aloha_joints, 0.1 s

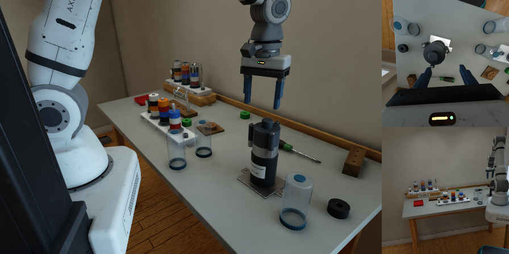R joints 76 21 109 1 51 -36, 177 -470 239, 1 1 -100, 66 75 1, 70. Torso joints 537. Base. Camera -412 -259 465, 90 -3 -44, -6 -100 -6
[1.331, 0.363, 1.896, 0.013, 0.893, -0.621, 0.64, 0.537, 0.000, 0.000, 0.000]

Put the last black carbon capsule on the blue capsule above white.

[1.424, 0.417, 1.811, 0.000, 0.918, -0.713, 0.64, 0.537, 0.000, 0.000, 0.001]
